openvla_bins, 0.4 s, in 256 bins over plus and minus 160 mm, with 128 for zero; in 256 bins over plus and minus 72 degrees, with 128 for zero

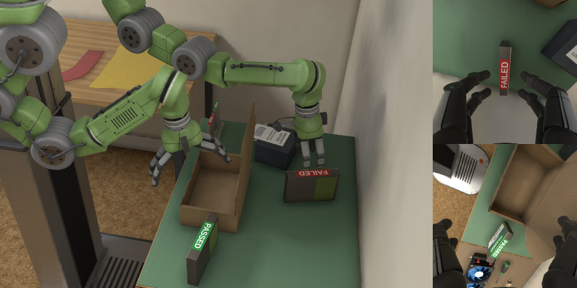R -64 62 1168, 15 73 67, 95 -30 11, 126, tips 18 -92 134, 18 93 134, -18 93 134, -18 -93 134. L 250 34 1269, 15 77 62, -9 -61 78, 50, tips 18 33 147, 18 -33 147, -18 -33 147, -18 33 147. Base. Camera 978, 1 -78 -63

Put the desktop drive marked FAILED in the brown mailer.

128 128 128 128 128 128 255 128 128 128 128 128 128 128 128 128 128 128 128 132 140 135 129 127 129 103 128 128 128 128 128 128 128 128 128 128 128 128 128 128 128
